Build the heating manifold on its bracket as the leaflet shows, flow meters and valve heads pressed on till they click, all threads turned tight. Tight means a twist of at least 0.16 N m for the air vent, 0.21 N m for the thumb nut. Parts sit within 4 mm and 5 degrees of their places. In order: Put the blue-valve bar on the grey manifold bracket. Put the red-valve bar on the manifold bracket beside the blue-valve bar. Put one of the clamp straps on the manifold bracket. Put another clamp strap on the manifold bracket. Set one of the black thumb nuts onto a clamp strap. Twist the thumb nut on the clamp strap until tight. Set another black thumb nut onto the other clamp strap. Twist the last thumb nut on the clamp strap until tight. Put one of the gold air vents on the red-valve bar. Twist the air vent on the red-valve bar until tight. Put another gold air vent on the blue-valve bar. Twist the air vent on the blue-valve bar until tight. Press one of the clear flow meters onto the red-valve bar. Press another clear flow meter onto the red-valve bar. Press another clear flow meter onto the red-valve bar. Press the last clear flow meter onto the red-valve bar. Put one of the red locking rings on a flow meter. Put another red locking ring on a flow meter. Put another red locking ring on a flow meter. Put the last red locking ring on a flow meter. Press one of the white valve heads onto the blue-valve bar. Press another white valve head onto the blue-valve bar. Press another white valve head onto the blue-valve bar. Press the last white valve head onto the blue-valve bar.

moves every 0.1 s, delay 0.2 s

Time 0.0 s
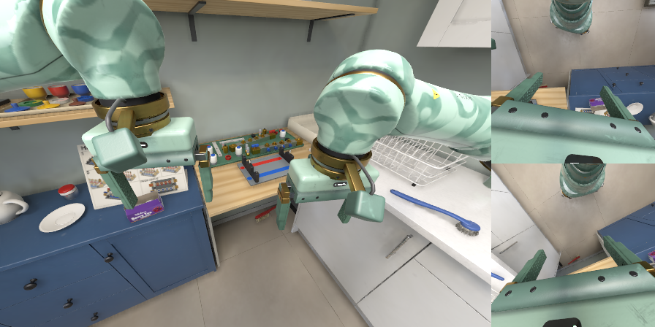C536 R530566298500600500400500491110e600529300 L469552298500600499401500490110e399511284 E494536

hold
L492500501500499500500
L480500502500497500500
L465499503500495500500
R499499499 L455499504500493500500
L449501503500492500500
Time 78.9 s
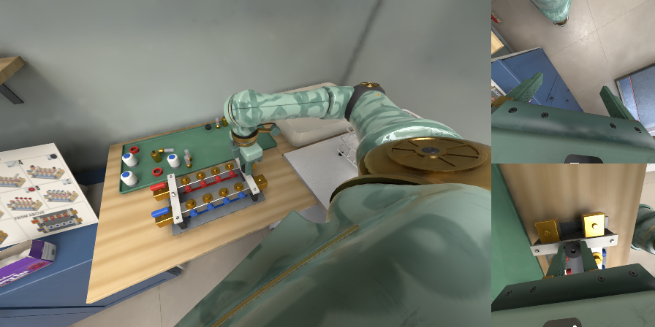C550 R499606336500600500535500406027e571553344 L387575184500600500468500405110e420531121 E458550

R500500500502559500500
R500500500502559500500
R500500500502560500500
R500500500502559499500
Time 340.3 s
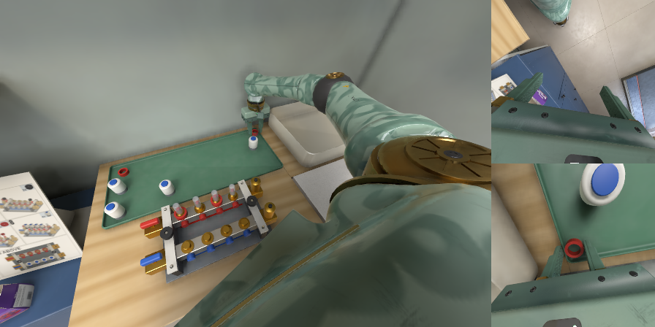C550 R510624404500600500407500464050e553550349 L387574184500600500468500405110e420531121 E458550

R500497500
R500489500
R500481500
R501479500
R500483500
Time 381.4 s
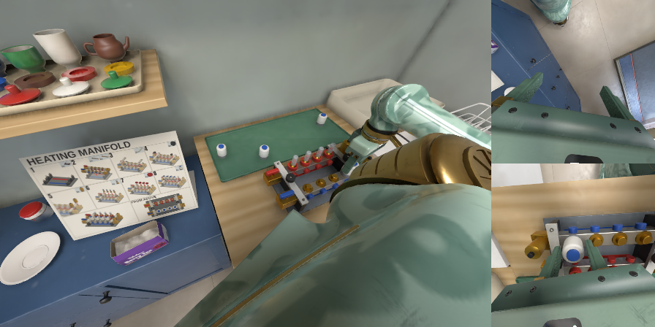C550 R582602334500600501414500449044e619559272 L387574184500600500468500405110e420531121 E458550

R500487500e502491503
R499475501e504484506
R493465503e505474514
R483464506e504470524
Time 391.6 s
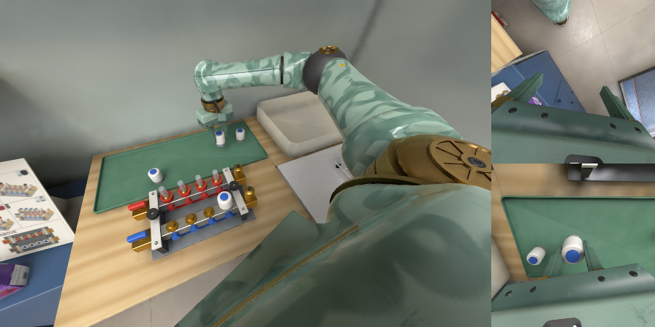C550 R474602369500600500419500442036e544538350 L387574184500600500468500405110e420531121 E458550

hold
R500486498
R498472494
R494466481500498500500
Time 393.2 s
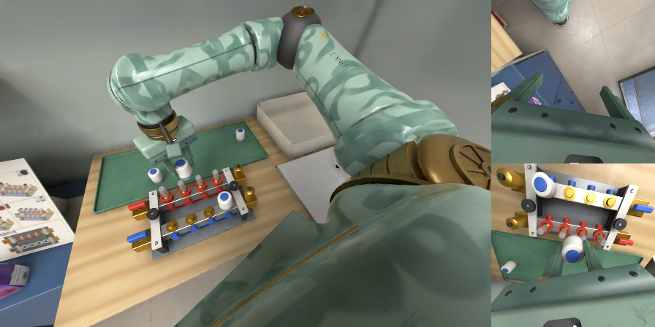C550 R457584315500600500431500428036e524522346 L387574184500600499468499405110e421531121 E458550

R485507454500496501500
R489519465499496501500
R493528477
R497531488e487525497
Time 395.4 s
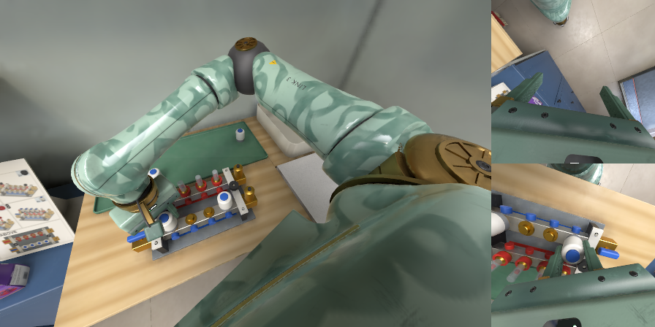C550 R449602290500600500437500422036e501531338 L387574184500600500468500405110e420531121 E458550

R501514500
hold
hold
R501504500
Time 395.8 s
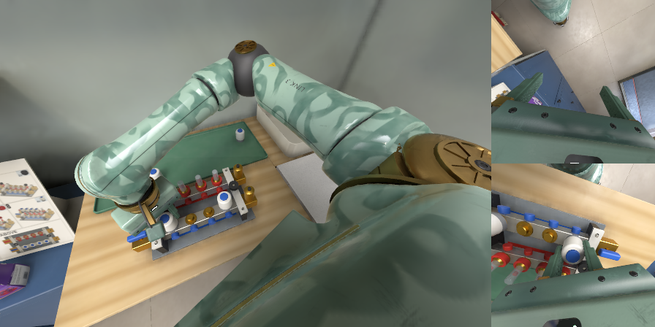C550 R449603290500600500437500422036e501532338 L387574184500600500468500405110e420531121 E458550

R501499500
R500498500
hold
hold
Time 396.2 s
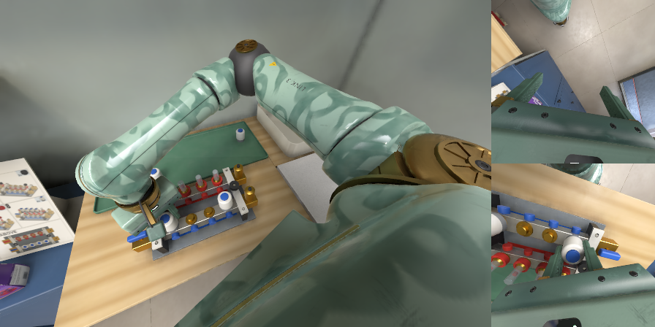C550 R449603290500600500437500422036e502532338 L387574184500600500468500405110e421531121 E458550

hold
R501498500500500500510
R501498500500500500508
hold
hold
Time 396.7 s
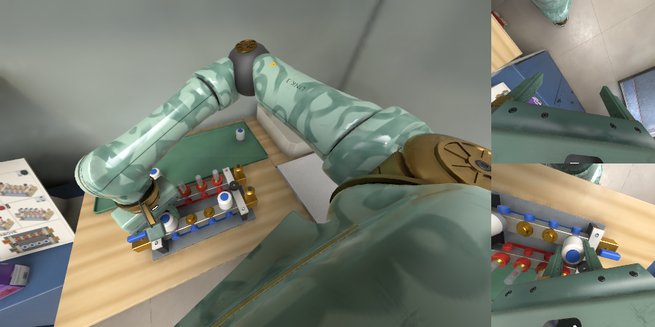C550 R449603290500600500437500422045e502532338 L387574184500600500468500405110e421531121 E458550

R500498500
R499487500
R498475502
R494466510
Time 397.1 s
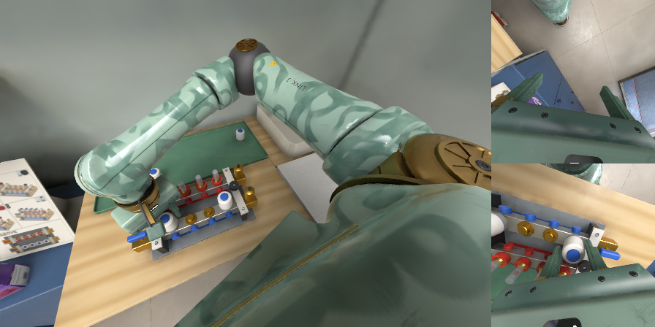C550 R449603290500600500437500422044e502532338 L387574184500600500468500405110e421531121 E458550

R488464519500500500503e507481501
R481476530e505494502
R476493538
R474506541500499499500
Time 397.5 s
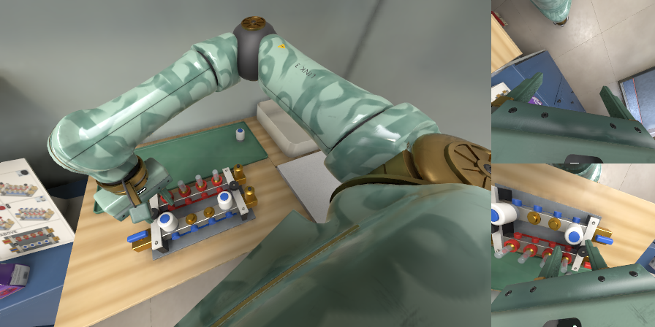C550 R447590294500600500437500422047e504524338 L387574184500600500468500405110e421531121 E458550

R473513542501499500504
R474516541
R474516541501500500500
R474516541
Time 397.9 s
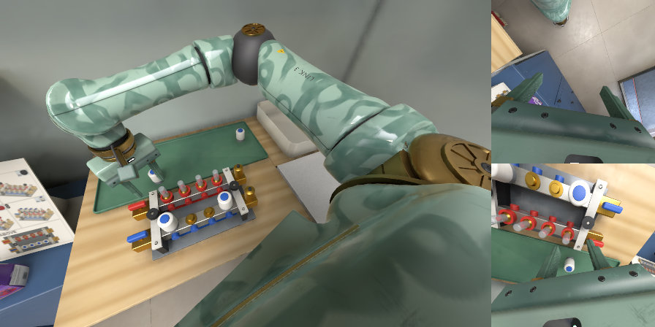C550 R436590311500600499438500422051e503528338 L387574184500600500468500405110e421531121 E458550

R474516541501500500503
R475519537
R479523531501499501500
R488525519
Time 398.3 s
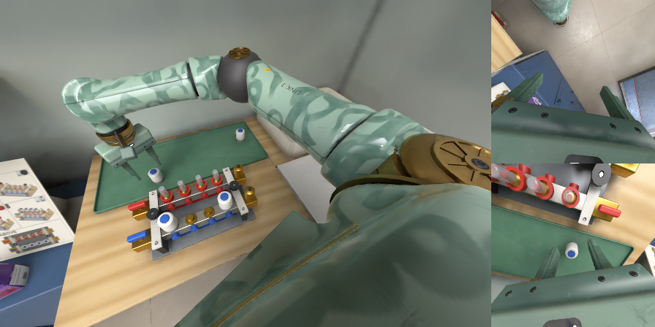C550 R426596328501600500437500422054e497535335 L387574184500600500468500405110e421531121 E458550

R495523509
R498514502
hold
R500501500
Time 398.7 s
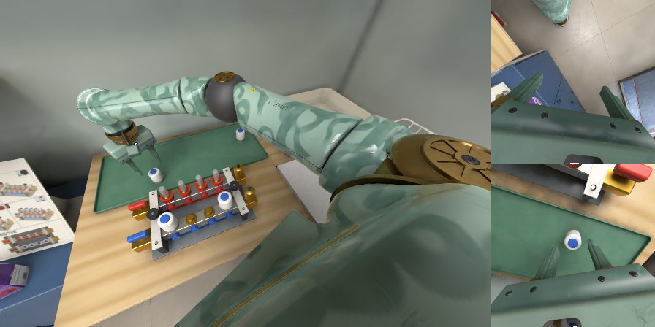C550 R420606337501600500438500422054e491543330 L387574184500600500468500405110e421531121 E458550

hold
R500502500
R500510501500501500500
R500520502
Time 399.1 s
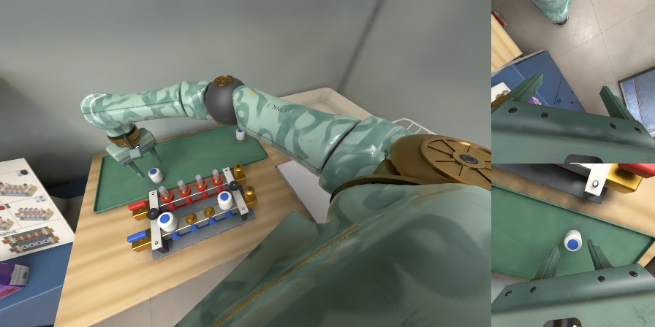C550 R420608338500600500438500422054e491544330 L387574184500600500468500405110e421531121 E458550

R500526501
R500525500
R501516500500500501500
R501505500
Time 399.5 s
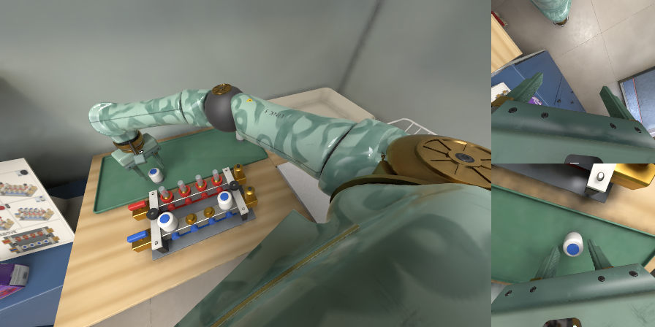C550 R419615338500600500437501422054e490548328 L387574184500600500468500405110e421531121 E458550

hold
R500499500500500500494
hold
R500499500500500500494
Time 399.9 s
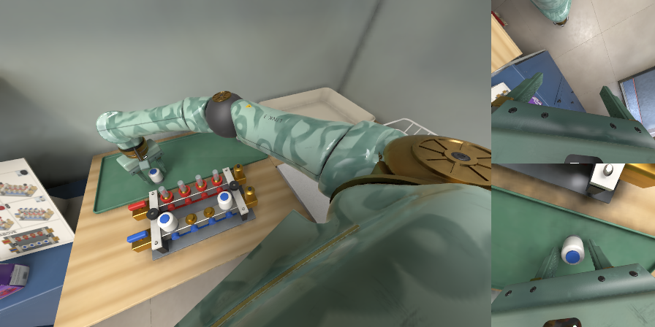C550 R419619338500600500437500422054e490551328 L387574184500600500468500405110e421531121 E458550

hold
R501500500500500500494
hold
R501500500500500500494
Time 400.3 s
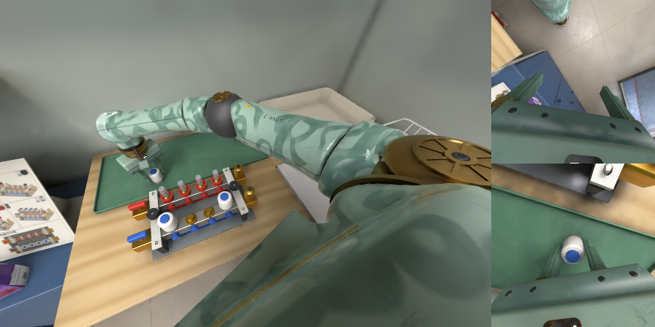C550 R419619338500600500437500422042e490550327 L387574184500600500468500405110e421531121 E458550

hold
R500500500500500500494
hold
hold
R501486499
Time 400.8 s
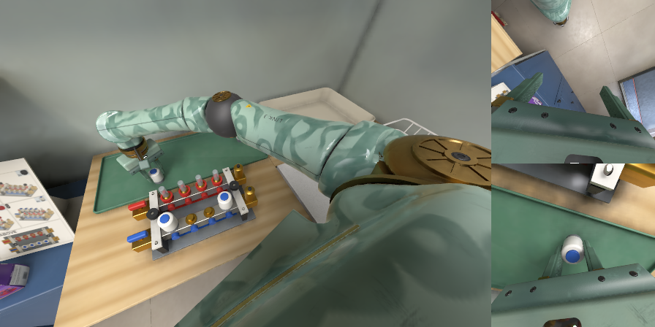C550 R419619338500600500437500422036e490550327 L387574184500600500468500405110e421531121 E458550

R501470499
R504456496
R509450491499499500500
R516450484499497500500
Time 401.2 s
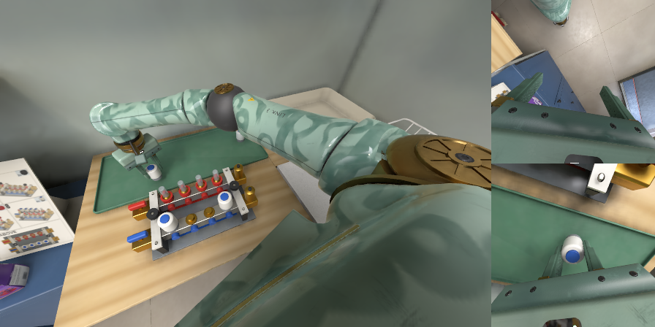C550 R420611338499600500437500422036e491547329 L387574184500600500468500405110e421531121 E458550

R523456478500496499500
R530465471500495499500
R534473466499494499500e524473514
R537482462499493499500e524477512
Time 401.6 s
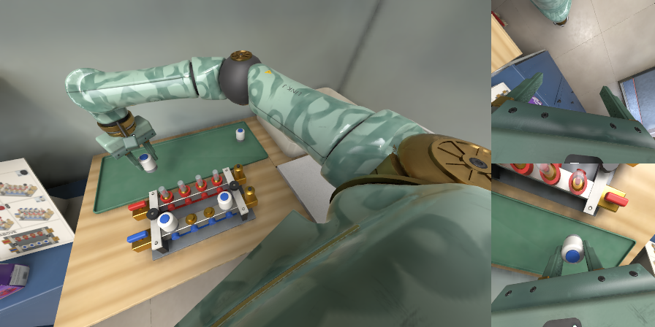C550 R427592330499600501441500419036e498536336 L387574184500600500468500405110e421531121 E458550

R539488461499493499500e522483510
R540492459499493499500e519488508
R540493460499493499500e516489506
R538499461499493499500e513493505
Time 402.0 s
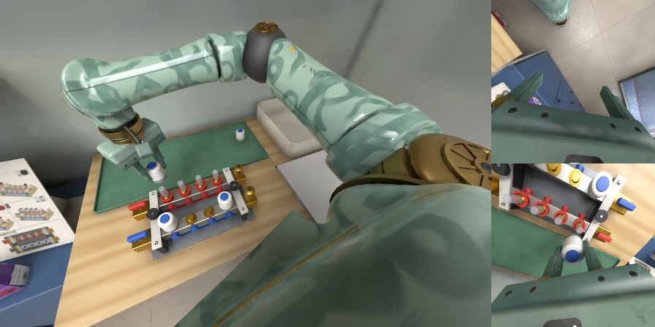C550 R442585315499600501449500414036e509527341 L387574184500600500468500405110e421531121 E458550

R535506465499493499500e508497503
R528518472499495499500e502508502
R519528480499497499500
R510531489500498500500
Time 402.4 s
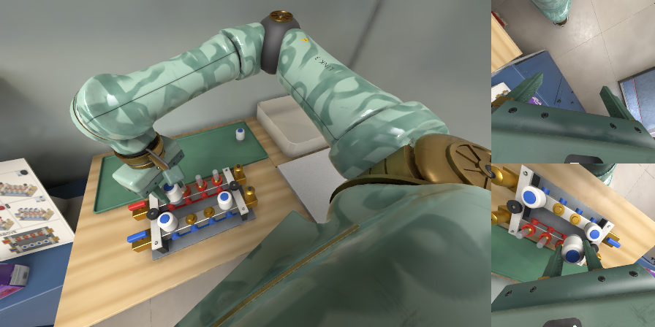C550 R457585300499600500458500409036e514523343 L387574184500600500468500405110e421531121 E458550

R504526495500499500500
R502516498
hold
hold
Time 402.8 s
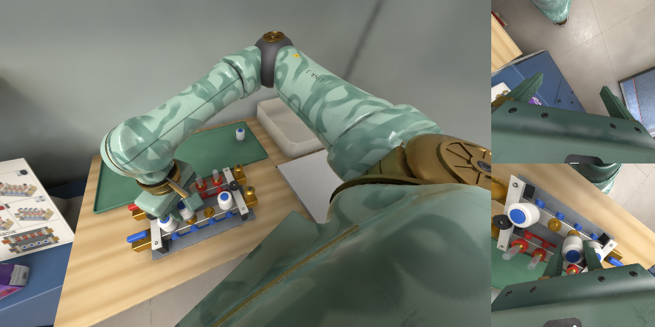C550 R460597295500600500460500409036e513530344 L387574184500600500468500405110e421531121 E458550

hold
R501501499
R502503499
R502506499
R501507500
R500509500
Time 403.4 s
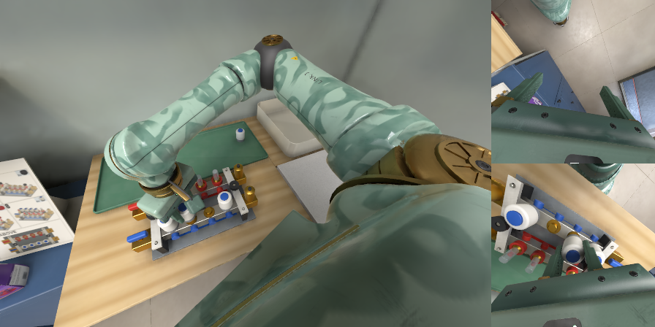C550 R461598295500600500460500409036e513532344 L387574184500600500468500405110e421531121 E458550

R500509500
R500506500
R500504500
hold
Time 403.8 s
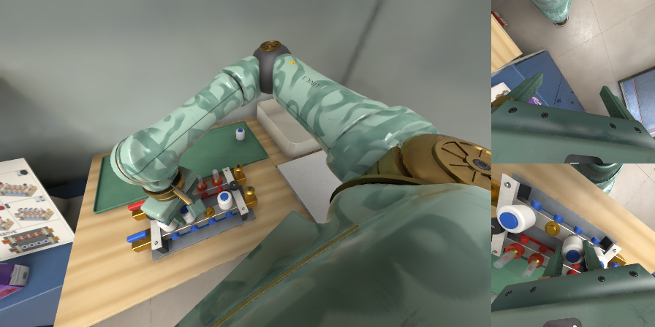C550 R461602295500600500459500409036e513534344 L387574184500600500468500405110e421531121 E458550

hold
R500507500
R500510500
R501512500
R501513500
R501511500
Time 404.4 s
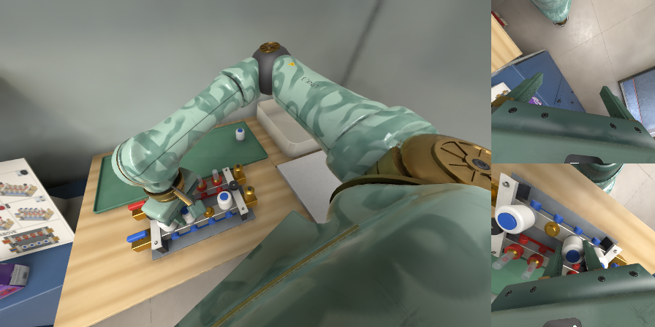C550 R460602295500600500459500409036e512535344 L387574184500600500468500405110e420531121 E458550

hold
hold
R501504500
R501499500
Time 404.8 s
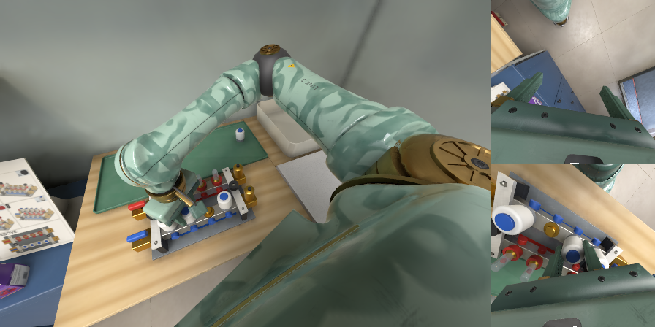C550 R460603295499600500460500409036e513535344 L387574184500600500468500405110e420531122 E458550

R501498500
hold
hold
hold
R501498500500500500510
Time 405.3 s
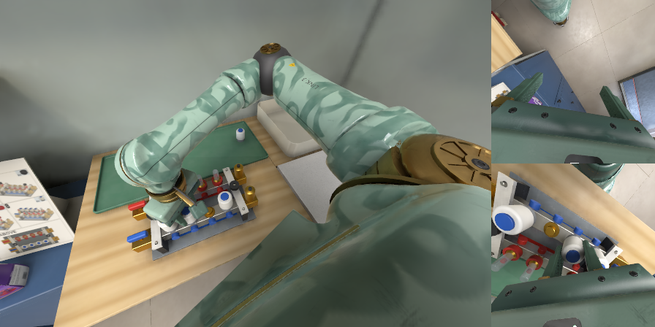C550 R461603295500600500459500409036e513535344 L387574184500600500468500405110e421531121 E458550

R501498500500500500508
hold
R500499500
R499497500
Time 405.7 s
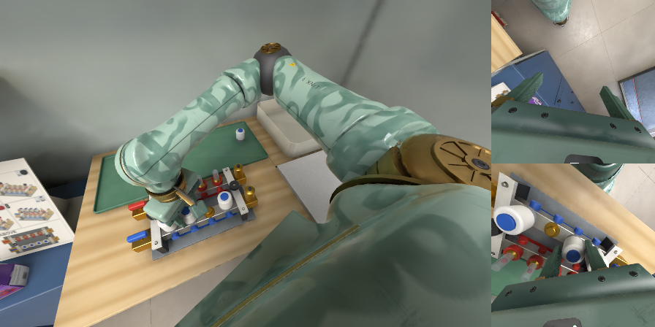C550 R461603295500600500460500409044e513535344 L387574184500600500468500405110e421531121 E458550

R500487500
R501474502e505484501
R503462508e511477502
R505457516
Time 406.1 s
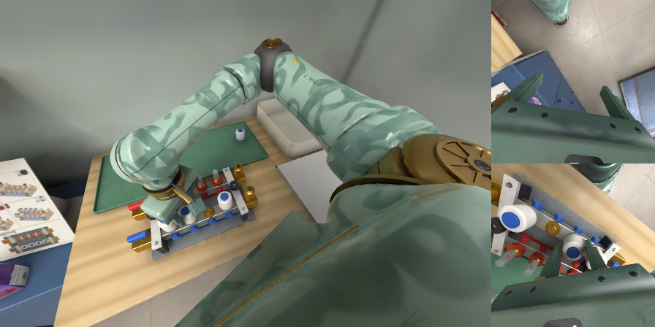C550 R461599295500600500460500409044e513533344 L387574184500600500468500405110e421531121 E458550

R510465529
R514477540500500499503
R516493546
R517504549
